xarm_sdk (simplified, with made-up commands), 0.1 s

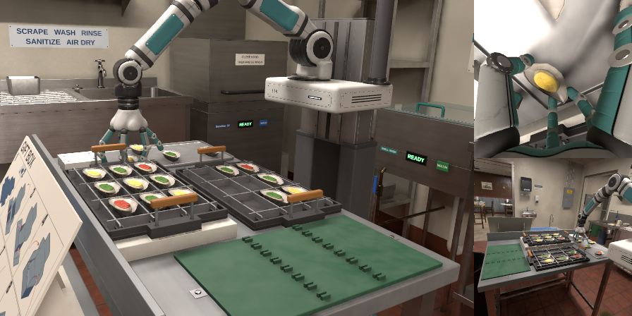R 663 -119 18, 0 0 -100, 9 100 0, 64, tips 0 -60 146, 111 -36 129, 19 26 148, -17 23 148, -69 -22 147. Base. Camera 1187 1079 377, -59 -77 -26, -80 60 3
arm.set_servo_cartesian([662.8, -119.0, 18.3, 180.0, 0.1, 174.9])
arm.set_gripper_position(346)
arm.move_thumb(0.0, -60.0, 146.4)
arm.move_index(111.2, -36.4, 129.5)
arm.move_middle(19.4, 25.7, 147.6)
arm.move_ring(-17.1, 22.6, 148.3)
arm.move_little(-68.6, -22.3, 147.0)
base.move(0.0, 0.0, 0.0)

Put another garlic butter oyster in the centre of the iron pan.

arm.set_servo_cartesian([662.8, -119.1, 20.3, 180.0, 0.1, 174.9])
arm.set_gripper_position(266)
arm.move_thumb(0.0, -50.7, 145.7)
arm.move_index(111.5, -36.6, 129.1)
arm.move_middle(12.7, 19.8, 144.8)
arm.move_ring(-10.3, 16.5, 145.3)
arm.move_little(-68.3, -22.1, 147.1)
base.move(0.0, 0.1, 0.0)
